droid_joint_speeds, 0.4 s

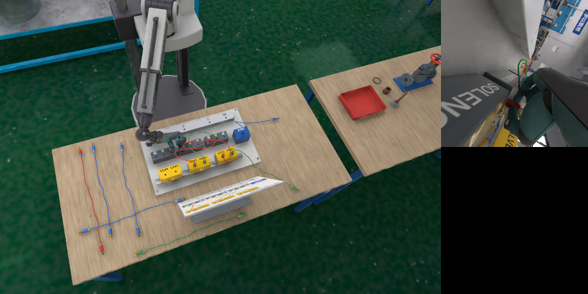R joints 26 69 185 -110 89 -14, 705 -86 875, 81 49 -34, -54 83 -10, 0, tips 17 36 105, 19 57 104, 7 32 70, -7 29 64, -17 31 57. Torso joints 708. Base. Camera 1343 -264 2276, -38 23 -90, 36 93 9

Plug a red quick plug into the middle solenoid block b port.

[0.00, 0.00, 0.000, 0.00, 0.00, 0.00, 1.00, -0.009, -0.052, 0.035, -0.008, 0.046, 0.035, 0.000, 0.000, 0.000, 0.002, -0.001, 0.003, 0.000, 0.000, -0.001, 0.000, 0.000, 0.000, 0.000]
